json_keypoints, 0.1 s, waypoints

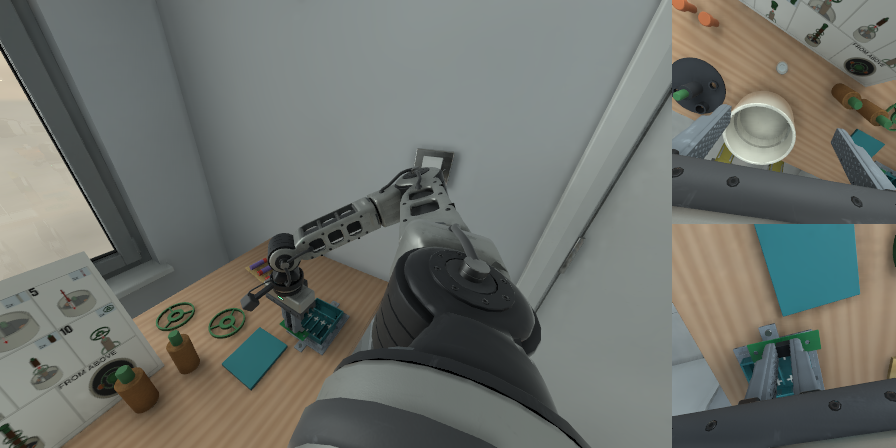R 317 -370 866, 0 1 -100, 98 -20 0, 15. L 494 15 1061, 0 0 -100, 15 -99 0, 110. Base. Camera 77 -83 1333, 36 -80 -48, -91 -41 0
{"right": {"points": [316.6, -370.9, 986.4, 299.9, -366.2, 866.4, 334.2, -373.0, 866.5]}, "left": {"points": [494.3, 15.0, 1181.1, 503.9, -49.5, 1061.2, 484.2, 79.0, 1061.0]}, "base": [0.0, 0.0, 0.000]}

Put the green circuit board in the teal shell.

{"right": {"points": [292.3, -448.0, 986.1, 279.2, -445.7, 866.1, 305.5, -450.5, 866.1]}, "left": {"points": [494.2, 14.7, 1180.6, 503.9, -49.8, 1060.7, 484.2, 78.7, 1060.6]}, "base": [0.1, 0.0, 0.000]}
